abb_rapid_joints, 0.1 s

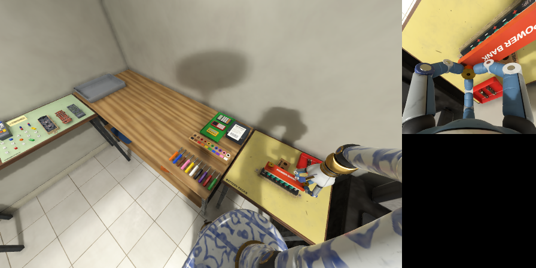R joints 21 20 15 118 -8 44 -22, 449 -57 890, 0 0 -100, 94 35 0, 20, tips 0 -19 132, 16 8 132, -15 8 132. Torso joints 486. Base. Camera 2 196 1505, 51 38 -77, 59 -81 0
MoveAbsJ [21.4,19.7,15.3,117.6,-7.6,43.6,-22.1], vmax, fine, tool0;
g_MoveTo 20.5;
Set_thumb [0.0,-19.4,132.2];
Set_index [15.6,8.5,132.2];
Set_middle [-15.4,8.5,131.9];
Set_torso [485.6];
Set_base [0.0,0.0,0.0];

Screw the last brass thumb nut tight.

MoveAbsJ [16.2,19.1,9.1,117.8,-4.4,43.1,3.7], vmax, fine, tool0;
g_MoveTo 5.5;
Set_thumb [0.0,-13.2,128.8];
Set_index [7.0,4.3,127.2];
Set_middle [-8.2,3.0,126.9];
Set_base [-0.1,0.0,0.0];
